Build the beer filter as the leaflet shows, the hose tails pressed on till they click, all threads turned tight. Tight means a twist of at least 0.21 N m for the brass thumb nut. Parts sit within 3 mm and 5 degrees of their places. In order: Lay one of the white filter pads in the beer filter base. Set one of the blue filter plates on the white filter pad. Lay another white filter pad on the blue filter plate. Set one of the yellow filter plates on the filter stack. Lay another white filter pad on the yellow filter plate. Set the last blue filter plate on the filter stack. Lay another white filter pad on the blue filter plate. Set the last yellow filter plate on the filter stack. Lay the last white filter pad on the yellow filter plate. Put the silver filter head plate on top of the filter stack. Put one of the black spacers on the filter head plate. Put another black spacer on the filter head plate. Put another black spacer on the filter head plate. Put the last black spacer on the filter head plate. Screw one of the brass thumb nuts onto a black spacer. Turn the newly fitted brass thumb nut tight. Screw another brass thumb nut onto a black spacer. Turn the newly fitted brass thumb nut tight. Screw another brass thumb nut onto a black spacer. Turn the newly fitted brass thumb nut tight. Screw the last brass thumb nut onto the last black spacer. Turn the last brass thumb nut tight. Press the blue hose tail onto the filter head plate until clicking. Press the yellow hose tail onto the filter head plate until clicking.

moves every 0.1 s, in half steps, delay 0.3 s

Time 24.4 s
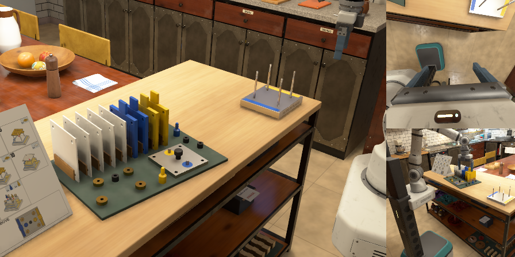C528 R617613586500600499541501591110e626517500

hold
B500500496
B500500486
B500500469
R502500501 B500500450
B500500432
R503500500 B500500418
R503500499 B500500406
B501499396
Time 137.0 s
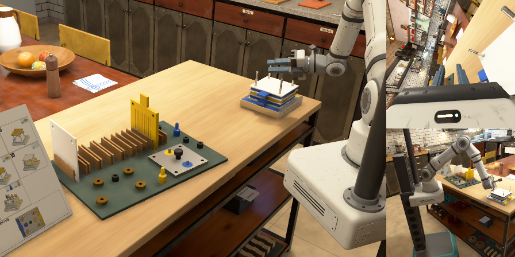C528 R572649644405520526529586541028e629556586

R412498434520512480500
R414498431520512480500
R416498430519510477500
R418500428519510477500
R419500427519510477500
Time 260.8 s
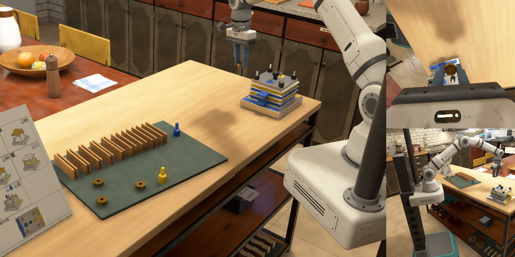C528 R553652651509599491438513577029e586558577

R583502579506480509500
R582506576507482507500
R575518569506484506500
R561528558504486505500
R537536535503492502500
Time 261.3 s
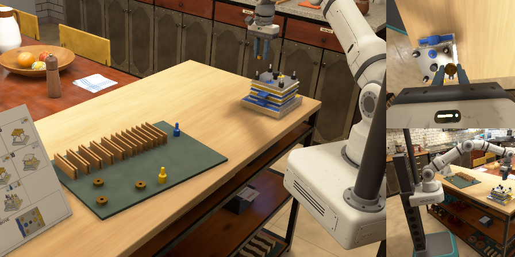C528 R574651671503600495423505564029e598565587

R516532515
R502518501
R500506500
hold
hold
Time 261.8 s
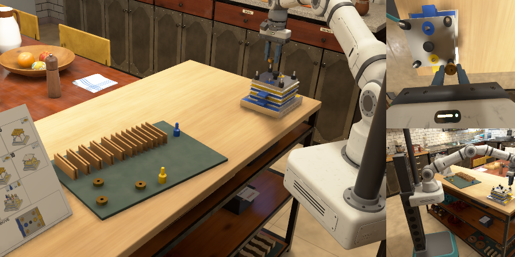C528 R585659681500600498419501558029e605574594

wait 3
R501502498499500502500
R501506498
R501510498
R498510499
R498510499
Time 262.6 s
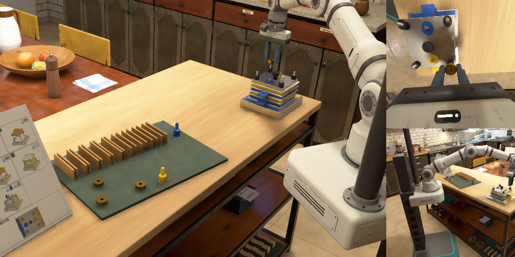C528 R585659681500600498419501558029e605575594

R500510500
R500510500
R500508500
R500506500
R501504498
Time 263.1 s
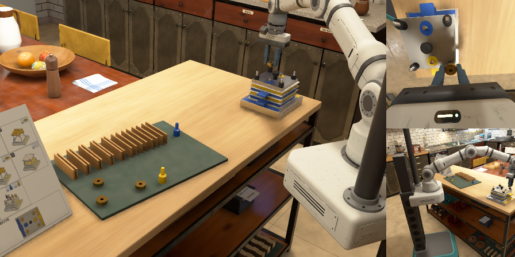C528 R585662681500600498419501558029e605576595

hold
hold
R500504500498544499500
R500504500498588499500
R500504500498614499500
R501502498498616499500
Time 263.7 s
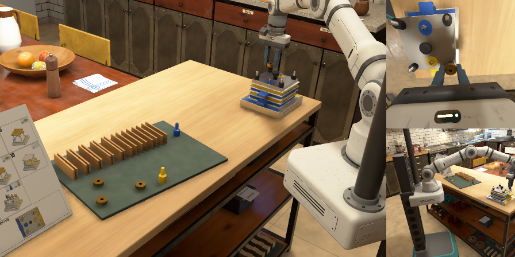C528 R585663681500600498419501558029e605576595

R501502498497616498500
R501502498497616498500
R501502498497614498500
R501502498497614498500
R501502498497614498500
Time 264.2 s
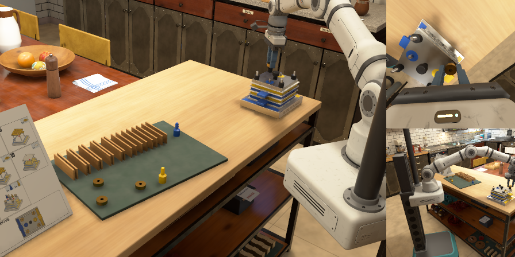C528 R585663681499600498493502600029e605576595

R501502498497616498500
R501502498497616498500
R501502498497616498500
R501502498498614499500
R501502498499614497500
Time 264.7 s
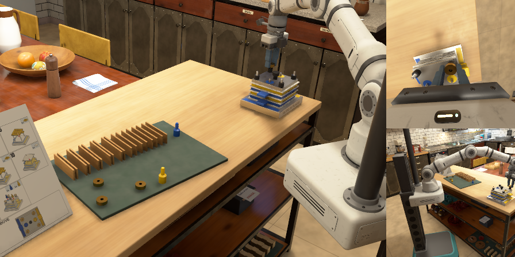C528 R585663681499600498580502560029e605576595

R501502498499614497500
R501502498499616497500
R501502498498616496500
R501502498497614498500
R501502498497614498500
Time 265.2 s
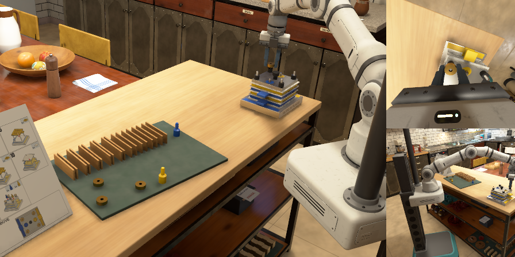C528 R585663681499600498594500466029e605577595

R501502498498614496500
R501502498498616496500
R501500498498616496500
R500500500498614499500
R500500500498614499500
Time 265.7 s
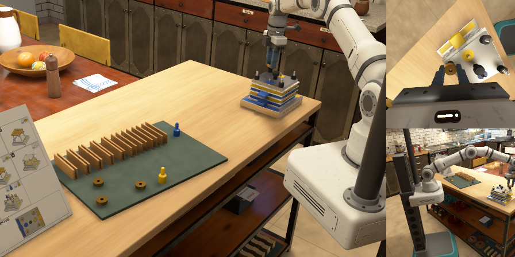C528 R585663681499600498522498403029e605577595

R500500500498614499500
R500500500498608499510
R500500500498572499506
hold
hold
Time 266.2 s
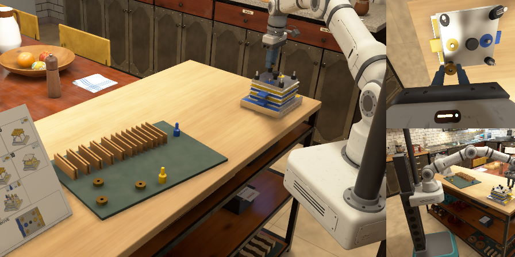C528 R585663681499600498430498428029e605577595

R499500497500498500500
R499500497500484500500
R500500500500464500500
R500500500499430502500
R500500500501402503500
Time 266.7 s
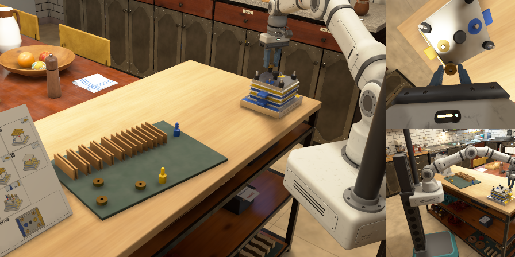C528 R585664681499600498411498454035e605577595

R500500500501386503500
R500500500502382501500
R500500500501382503500
R501500498501382503500
R501498498501382503500
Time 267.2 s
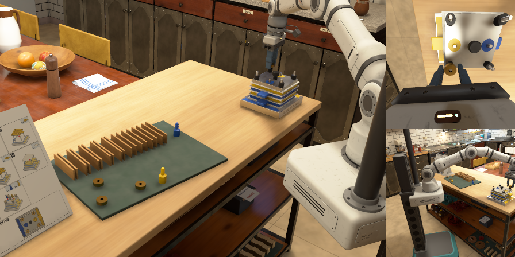C528 R585664681499600497448497415035e605577595

R500498500502380501500
R500498500501380503500
R500500500501382503500
R501500498501382503500
R500500500502382501500
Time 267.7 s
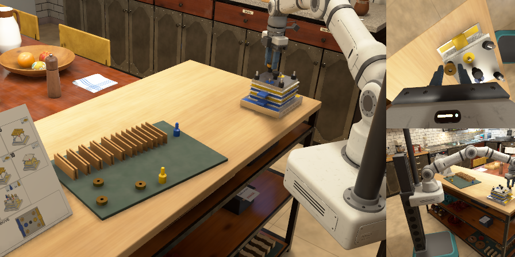C528 R585664681499600498555498416035e605577595

R500500500502382501500
R500500500502382501500
R500500500499380502500
R500498500499380502500
R500500500501382503500
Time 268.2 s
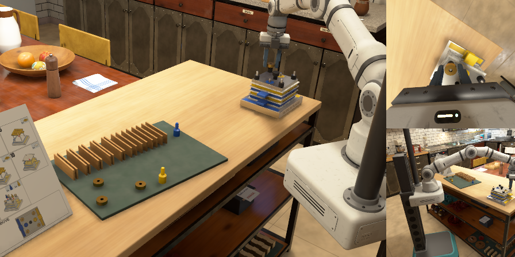C528 R585664681499600498600501504035e605577595

R501498498501382503500
R501498498502382501500
R500500500502382501500
R500500500501382503500
R500500500501382503500
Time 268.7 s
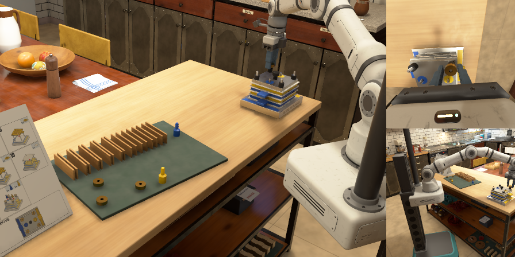C528 R585664681499600497548503588035e605577595

R500500500501380503500
R500500500501380503500
R500498500501382503500
R501498498502390501500
R501498498502428501500
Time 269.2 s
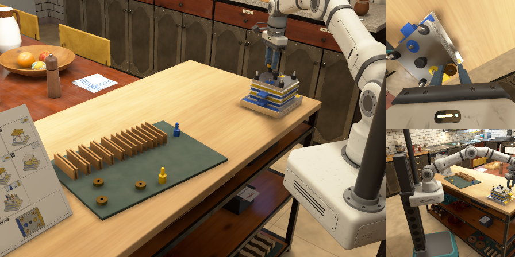C528 R585664681499600497449502586035e605577595

R500500500500470500500
R500500500500494500500
R500500500500500500465
hold
hold
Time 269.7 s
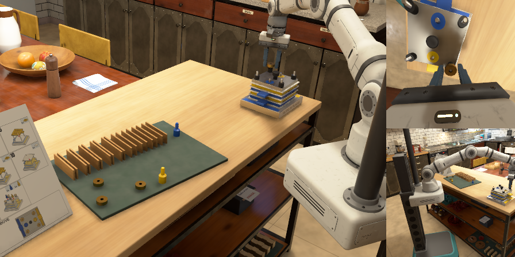C528 R585664681500600497405501530035e605577595

hold
hold
hold
R500500500500544500500
R500500500500588500500
R500500500499610497500
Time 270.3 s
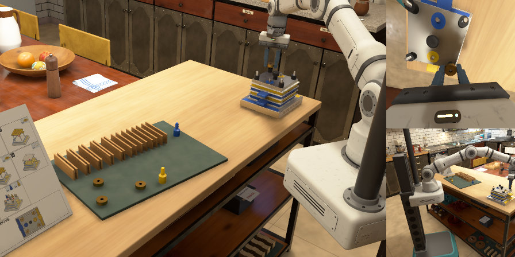C528 R585664681500600497405501530029e605577595

R500500500499612497500
R500500500499612497500
R501500498498614496500
R501500498498614496500
R501500498497612498500
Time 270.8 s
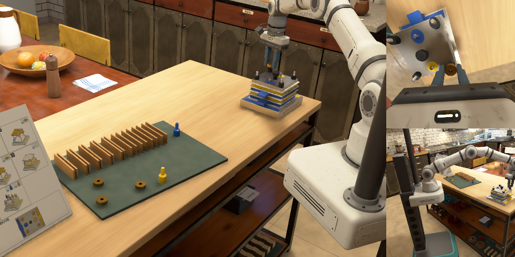C528 R585664681499600498436501577029e605577595

R501500498497612498500
R501500498497614498500
R501500498497614498500
R501500498498612499500
R501500498498612499500
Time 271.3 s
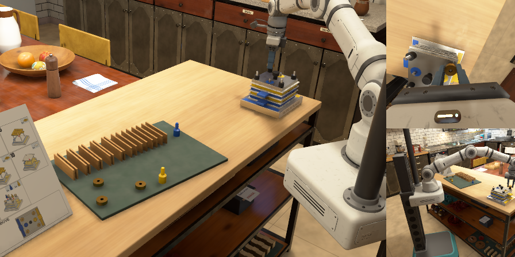C528 R585664681499600498537502593029e605577595

R501500498498614499500
R501500498498614499500
R499498497498614499500
R499498497498612496500
R499498497498612496500
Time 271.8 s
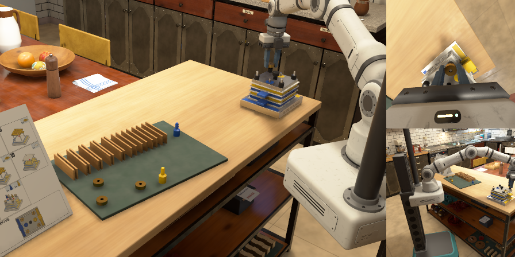C528 R585664681499600498598501520029e605577595

R499498497499612497500
R499498497499614497500
R499498497499614497500
R499498497497614498500
R498498499497612498500
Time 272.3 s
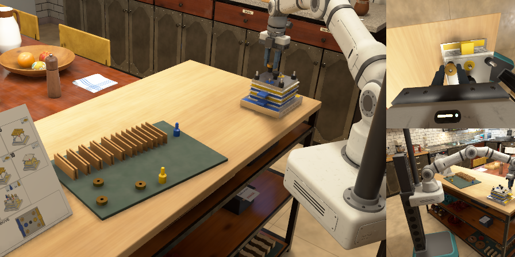C528 R585664681499600498571499430029e605577595

R498498499497612498500
R498498499498612499500
R498498499498614499500
R498498499498614499500
R498498499498606499510
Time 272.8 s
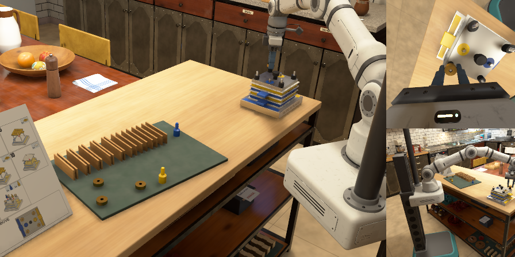C528 R585664681499600498481498402029e605577595

R500498500498570499506
hold
hold
R500500500500498500500
R500500500500484500500
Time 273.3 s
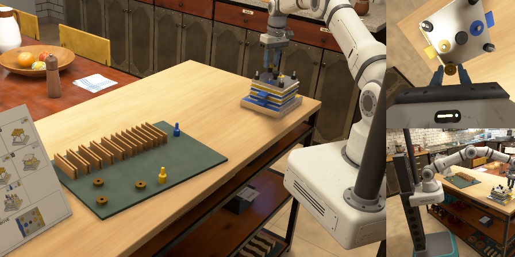C528 R585664681499600498412498452039e605577595

R500502500500464500500
R501502498500430500500
R501500498501402503500
R498498499501386503500
R500498500501382503500
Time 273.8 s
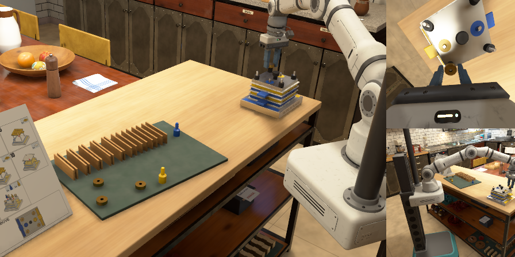C528 R585664681500600497417498444035e605577595

R500500500501382503500
R500500500501382503500
R501500498502382501500
R500500500502380501500
R500498500501380503500
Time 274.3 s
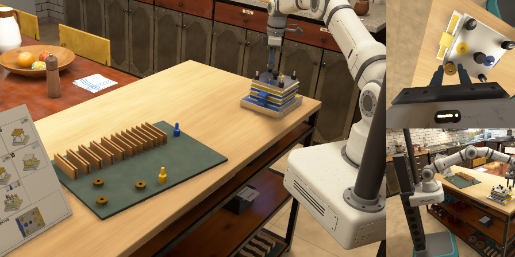C528 R585664681499600497486497401035e605577595

R500498500499382502500
R501500498501382503500
R501500498501382503500
R500498500501382503500
R500498500502382501500
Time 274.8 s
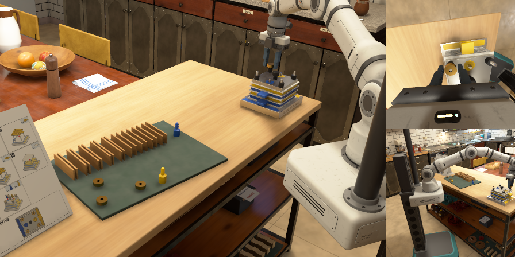C528 R585664681499600497584499445035e605577595

R500500500502382501500
R501500498502382501500
R500500500501380503500
R500500500501380503500
R500498500499382502500
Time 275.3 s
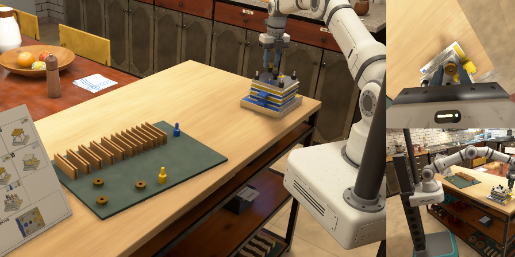C528 R585664681500600498590501543035e605577595

R500498500502382501500
R500500500502382501500
R501500498501382503500
R501500498501382503500
R500500500501380503500
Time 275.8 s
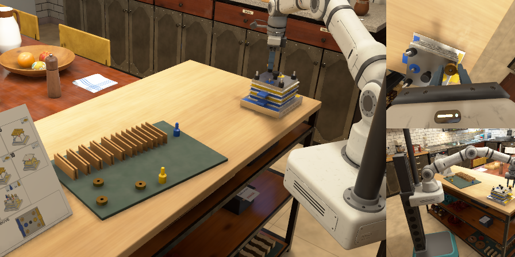C528 R585664681499600497509503600035e605577595

R500498500502380501500
R500498500502388501500
R500498500502428501500
R500500500499470502500
hold
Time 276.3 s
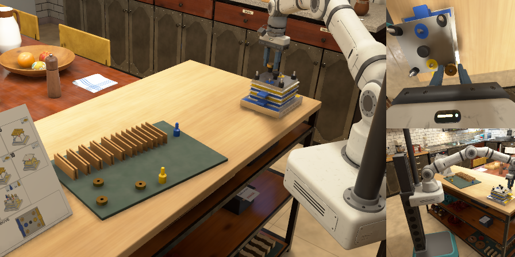C528 R585664681500600497419501558035e605577595

R500500500500500500465
hold
hold
hold
hold
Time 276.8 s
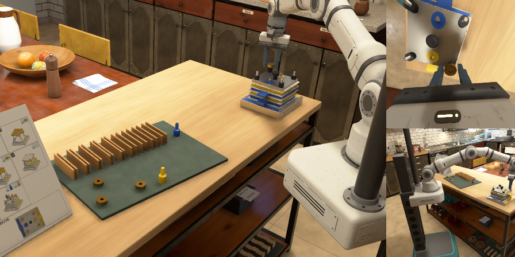C528 R585664681499600497404500529035e605578595

hold
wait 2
R500500500500544500500
R500500500498588499500
R500500500499612497500
R500500500499612497500
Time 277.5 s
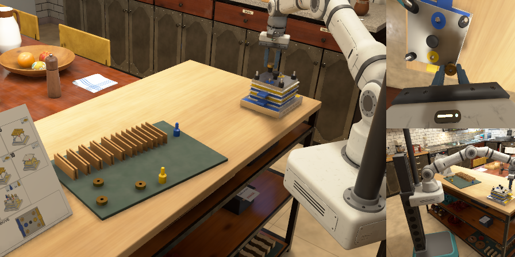C528 R585664681500600497404500529028e605577595

R500500500499612497500
R501500498498614496500
R501500498498614496500
R501500498498612496500
R501500498498612499500
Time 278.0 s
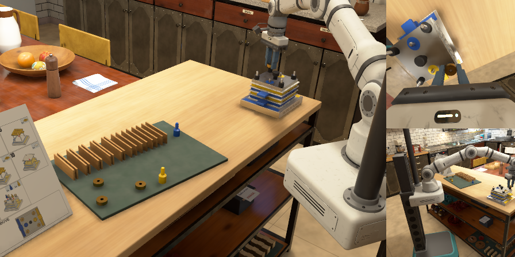C528 R585664681499600498452501588028e605577595

R501500498498614499500
R501500498498614499500
R500500500498612499500
R500500500498612499500
R500500500497614498500
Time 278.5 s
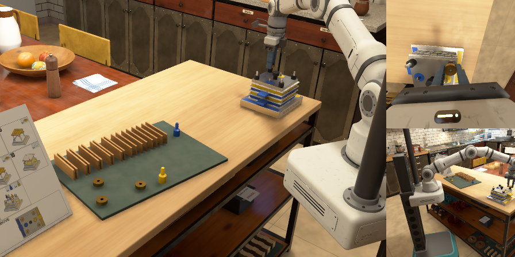C528 R585664681499600498555502584028e605577595

R500500500497614498500
R500498500499614497500
R500498500499612497500
R500498500499612497500
R500498500498614496500
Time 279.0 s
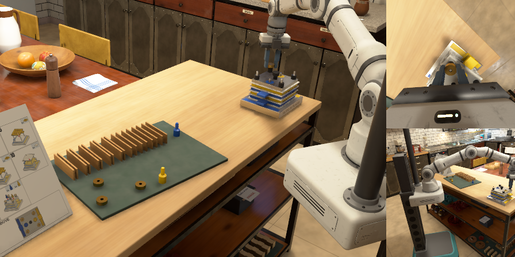C528 R585664681499600497599501510027e605577595

R500498500498614496500
R501498498498612496500
R501498498498612496500
R501498498498614496500
R501498498498614496500
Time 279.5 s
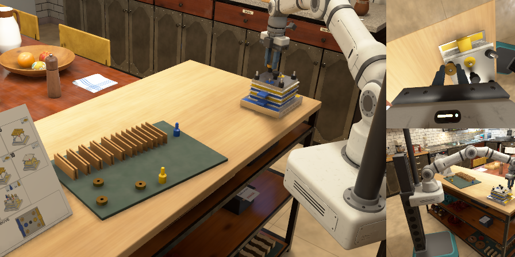C528 R585664681499600498556499417027e605577595

R501498498497612498500
R501498498497612498500
R501498498497614498500
R501498498497606498510
R501498498498570499508
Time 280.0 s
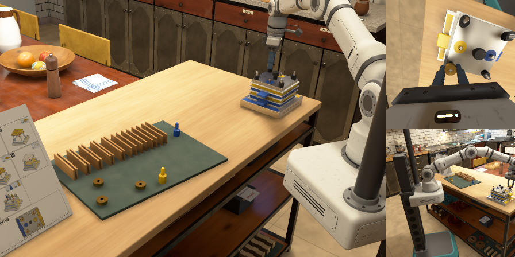C528 R585664681499600498463498407027e605577595

hold
hold
hold
R500500500500484500500
R500502500500464500500
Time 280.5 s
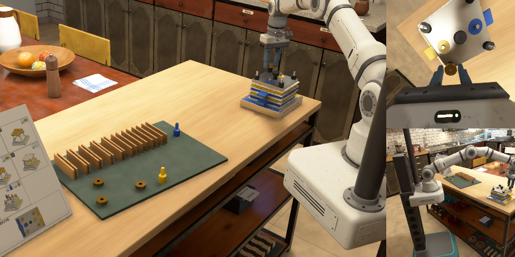C528 R585664681499600498411498454035e605577595

R498502499500430500500
R498500499501402503500
R500498500501386503500
R503498499501382503500
R501500498502382501500
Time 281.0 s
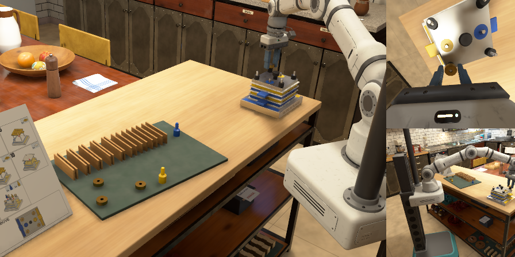C528 R585664681500600497425498433035e605577595

R500500500501382503500
R500498500501382503500
R500500500501380503500
R500500500502380501500
R500500500502382501500
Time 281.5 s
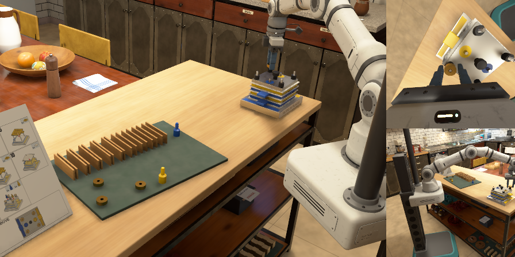C528 R585664681499600498517498401035e605577595

R500498500501382503500
R501500498499382502500
R501500498499382502500
R500500500502382501500
R500498500501382503500
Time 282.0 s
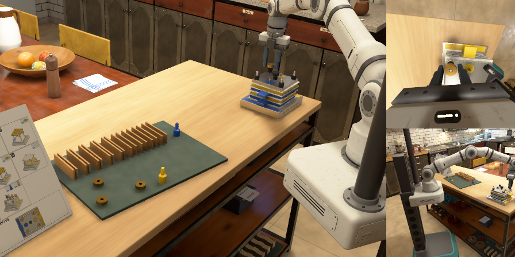C528 R585664681499600498593500464035e605577595

R501498498501380503500
R500500500501380503500
R500500500502382501500
R500500500502382501500
R498498499501382503500
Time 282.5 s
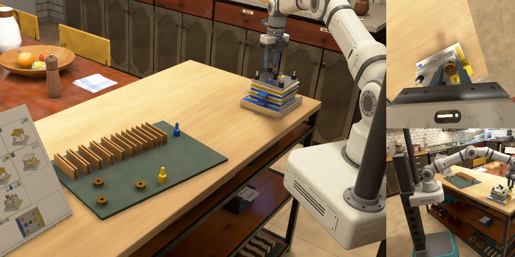C528 R585664681499600497579502561035e605578595

R500498500501382503500
R500500500501382503500
R501500498502380501500
R501500498501380503500
R500498500501382503500
